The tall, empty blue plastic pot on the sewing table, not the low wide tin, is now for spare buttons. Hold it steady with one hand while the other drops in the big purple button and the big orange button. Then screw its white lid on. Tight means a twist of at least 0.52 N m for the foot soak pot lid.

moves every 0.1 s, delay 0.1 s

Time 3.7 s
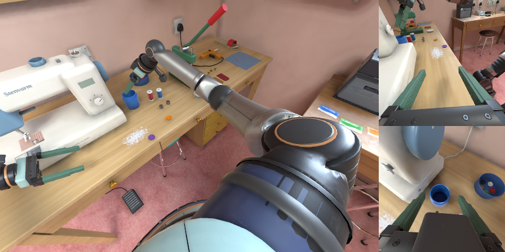C551 R431603389436574519529500596080e525579338 L405618309578536551555500416080e387569219

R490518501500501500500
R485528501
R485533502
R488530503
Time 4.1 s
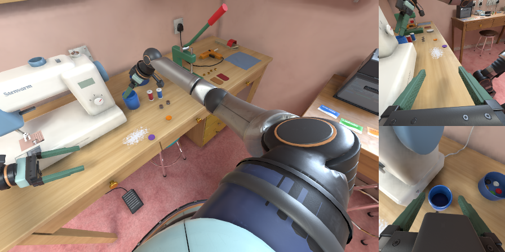C551 R427612390436574520529500596080e522580337 L405618309578536551555500416080e387569219

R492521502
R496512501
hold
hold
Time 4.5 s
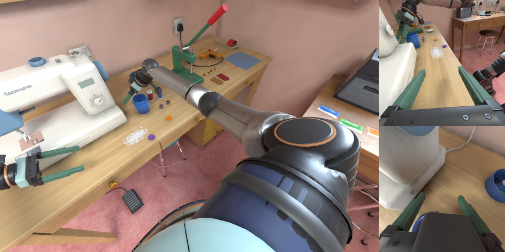C551 R424620391436574520529500596080e517582335 L405618309578536551555500416080e387569219

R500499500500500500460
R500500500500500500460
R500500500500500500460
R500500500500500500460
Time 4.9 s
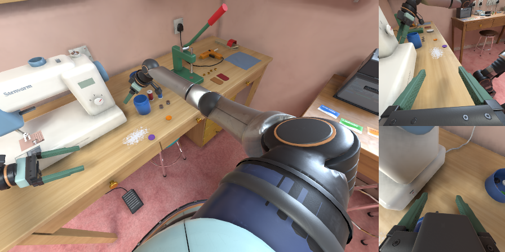C551 R424620391436574520529500596064e517582335 L405618309578536551555500416080e387569219

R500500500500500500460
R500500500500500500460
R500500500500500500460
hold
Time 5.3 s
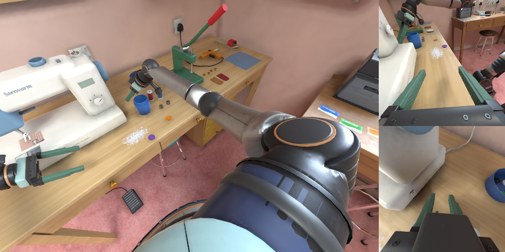C551 R424620391436574520529500596028e517582335 L405618309578536551555500416080e387569219

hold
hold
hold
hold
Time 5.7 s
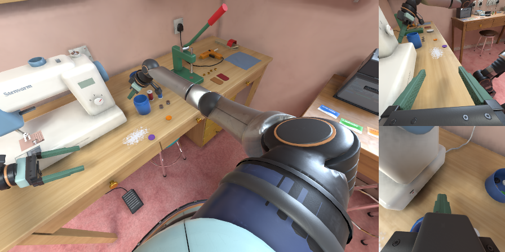C551 R424620391436574520529500596000e517582335 L405618309578536551555500416080e387569219

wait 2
R504488499500500500540
R510476497500499497540
R518467493499494488540
R525463489497490479540
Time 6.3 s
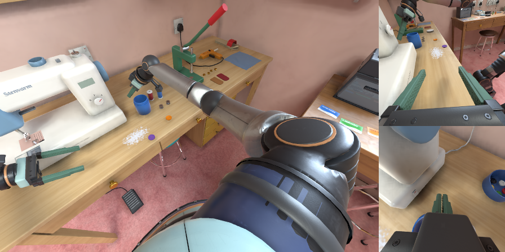C551 R426615390437575520529499596007e519581336 L405618309578536551555500416080e387569219

R531466484495487473540
R534476480494486472540
R528492483495488478540
R519506488496491485537
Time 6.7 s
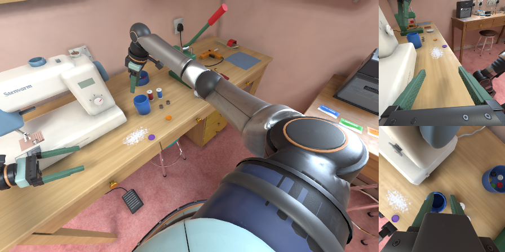C551 R438602384466594506512498599043e513566340 L405618309578536551555500416080e387569219

R510508494497495492500
R503503498 L500500500
hold
hold
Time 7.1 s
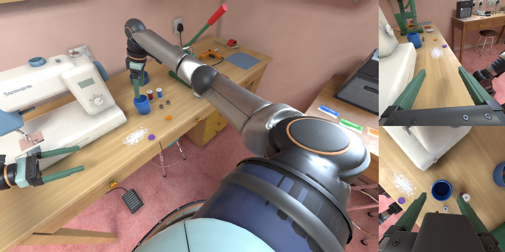C551 R443603381479598500504501600079e511563339 L405618309578536551555500416080e387569219

hold
hold
R497512500501500499500
R494525500
R494534500
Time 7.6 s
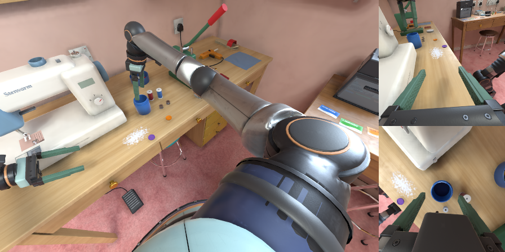C551 R442607381480598501503500600080e510564339 L405618309578536551555500416080e387569219

R496535501
R497527501
R498518500
R499509500
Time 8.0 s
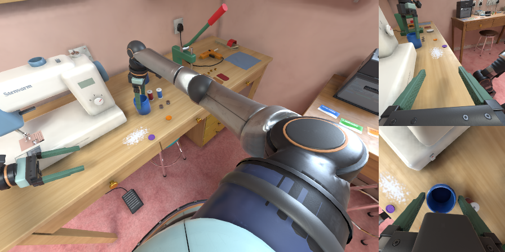C551 R441620381480598501503500600080e508569337 L405618309578536551555500416080e387569219

hold
hold
R500500500500500500460
R500500500500500500460
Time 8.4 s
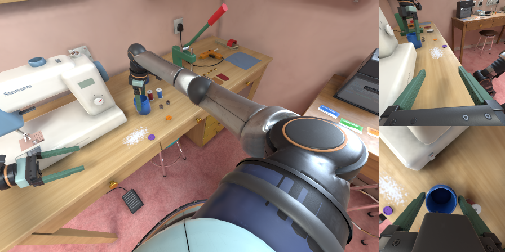C551 R440621381480598501503500600080e508569337 L405618309578536551555500416080e387569219

R500500500500500500460
R500500500500500500460
R500500500500500500490
R500500500500500500490
R500500500500500500490
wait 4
R504493493
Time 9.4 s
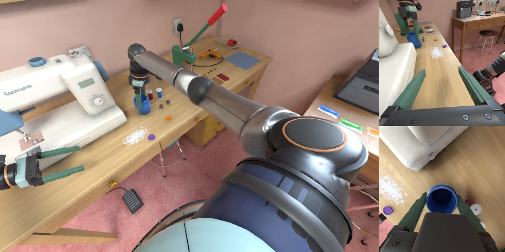C551 R440621381480598501503500600068e508569336 L405618309578536551555500416080e387569219

R509486484500499500500
R513484471500497500500e530512507
R514485459500496500500
R511487449500495499500
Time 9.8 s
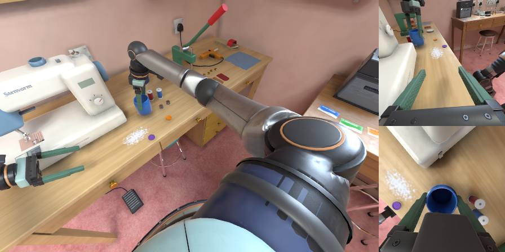C551 R443616374479598501501499600068e516573338 L405618309578536551555500416080e387569219

R506488443499494499500
R499491440499494499500
R491494441499494500500e496503498
R484497442499494500500e488497498
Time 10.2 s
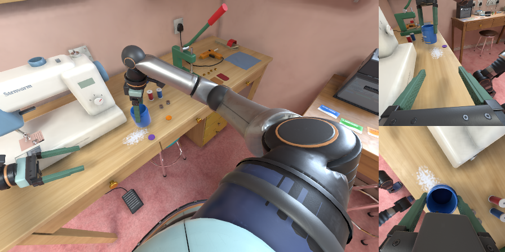C551 R446612353479598500495499600068e523579338 L405618309578536551555500416080e387569219

R479499444499494500500e481492498
R471503447499494500500
R464507453500494500500
R459512468500495500500
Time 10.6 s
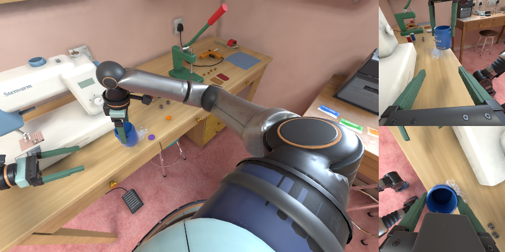C551 R437611325480598497484500599068e515577336 L405618309578536551555500416080e387569219

R458515484500496501500
R468515497500497501500
R480512503500498501500
R491511504
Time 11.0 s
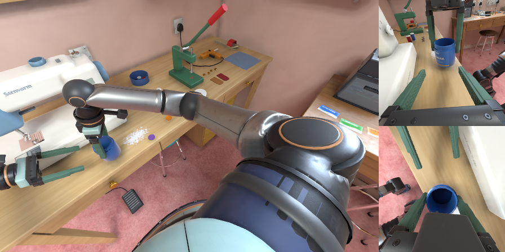C551 R421617316480598496478500598067e500577329 L405618309578536551555500416080e387569219

R497510502
R500507501
hold
R500500500
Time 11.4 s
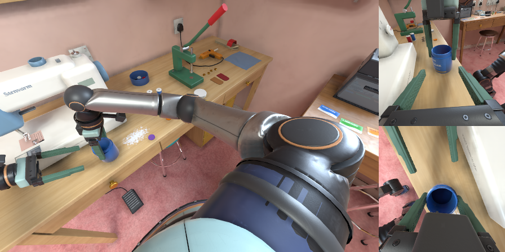C551 R418621317480598496477500597067e499578328 L405618309578536551555500416080e387569219

hold
R500500500500500500512
hold
hold
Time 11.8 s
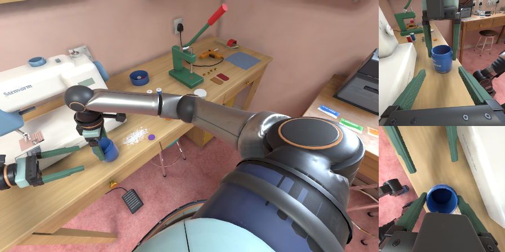C551 R418621317479598496477500597076e499578328 L405618309578536551555500416080e387569219

hold
hold
R501491500
R502479500
R504469501
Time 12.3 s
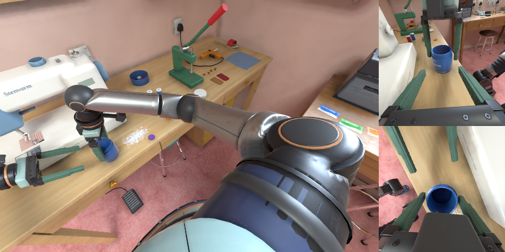C551 R418620317479598496477500597079e499578328 L405618309578536551555500416080e387569219

R506464502500500500467
R511470506500499499500
R518481511501497498500
R531492518502495496500e523487519
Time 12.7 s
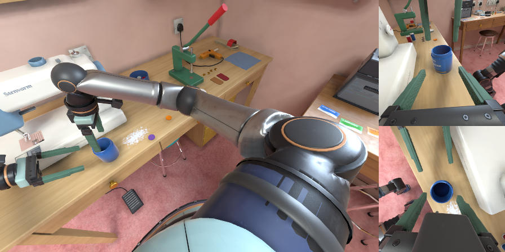C551 R421606319480598496477499597068e499572331 L405618309578536551555500416080e387569219

R544497526502492494500e536479526
R551504530502491493500e542484524
R551512530502491492500
R547522527502491492500
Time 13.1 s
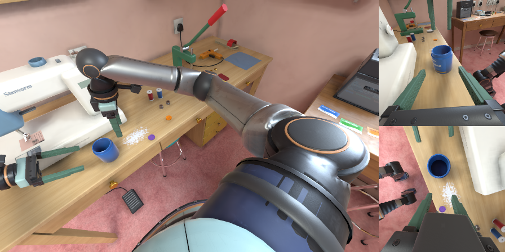C551 R439605329488599498467498594046e514566340 L405618309578536551555500416080e387569219

R542530524502491493500
R529531517501493494500
R515525509501495496500
R506515504
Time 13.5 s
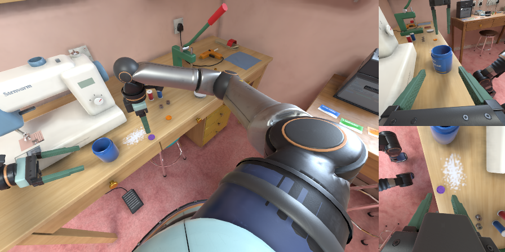C551 R456616339498600499455500589046e527569342 L405618309578536551555500416080e387569219

R502506501500499499500
R500501500500500499500
hold
L501500500
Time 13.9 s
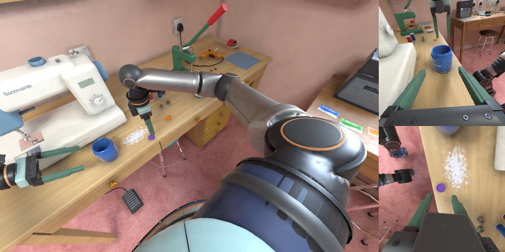C551 R458620340500600500453500588046e528571342 L405618309578536551555500416080e387569219

R498507498 L507503504
R496516496 L515506509499500500500
R497523495 L524510515
R498526496 L530513518
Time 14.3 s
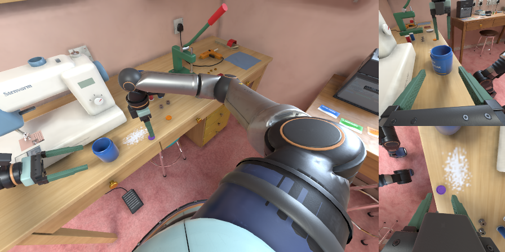C551 R457623339500600500453500588046e528572342 L408619311578536551555500416080e388569220

R498522498 L530513518
R499516500 L525511517
R500509500 L519509513
L515508510
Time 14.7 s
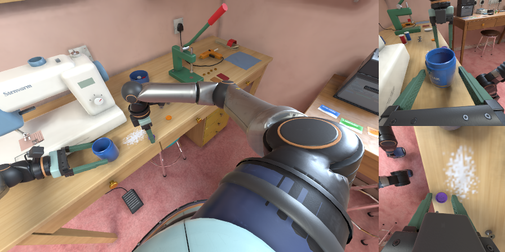C551 R456632338500600500453500588046e527576340 L419624317578536551555500416080e392573225

L508505506
R500503500500500500500 L503502503
hold
R500502500499500500460 L500500500500500500460
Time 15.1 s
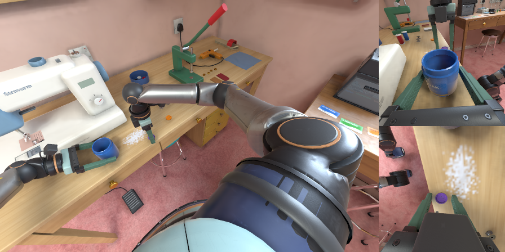C551 R456633338500600501453499588046e527576340 L424627321578536551555500416080e393575228

R500502500499500499460 L499500500500500500460
R500502500500500499460 L499500500500500500460
R501502498500500499462 L500500500500500500490
R502502498499500500500 L500500500500500500490
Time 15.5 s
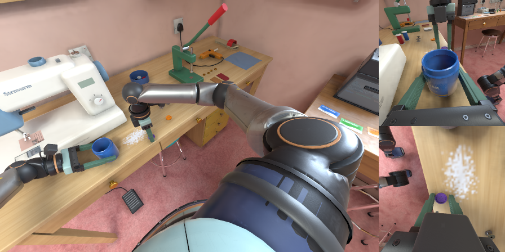C551 R456633338500600501453499588029e527576340 L424627321578536551555500416068e393575227

R501502499 L500500500500500500490
hold
hold
R500493499
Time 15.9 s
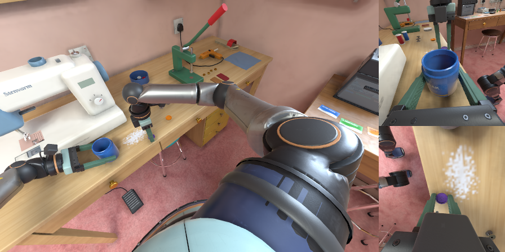C551 R456633338499600501453499588027e528576340 L424627321578536551555500416068e393575227

R497481497499499499500
R489466494500496500500
R481459490500494500500e478480502
R472460484500492500500
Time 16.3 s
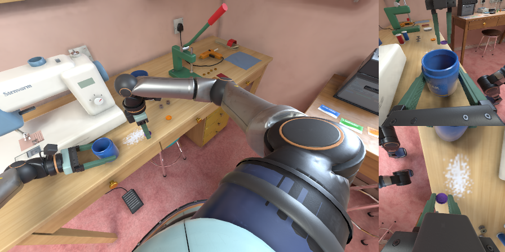C551 R453623336500600500450500586027e525573341 L424627321578536551555500416068e393575227

R464466480500492500500e460476494
R458476476500492500500e456476489
R455484475500492500500
R455492475500492500500
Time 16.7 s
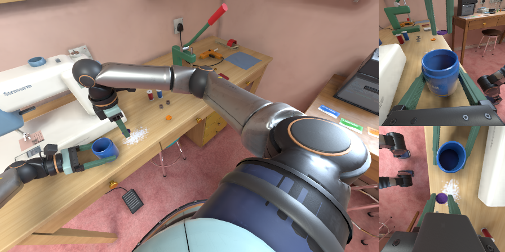C551 R437610327500600500440500580027e508563338 L424627321578536551555500416068e393574227

R457499477500493501500
R468505483500495501500
R479507488500497501500
R490505495
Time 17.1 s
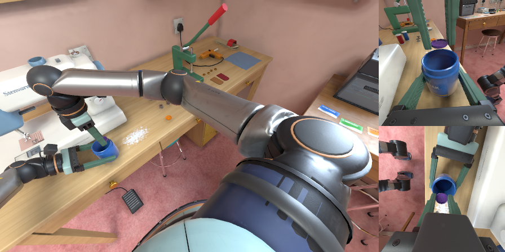C551 R421610318501600500433501574027e491560328 L424627321578536551555500416068e393574227

R497502499
hold
hold
R499505500
R498509501500500500520
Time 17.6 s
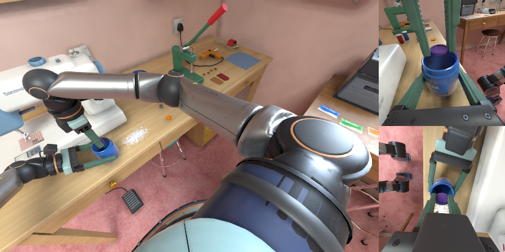C551 R419610317500600500432500574027e489560326 L424627321578536551555500416068e393574227

R498508501
hold
hold
R501499500
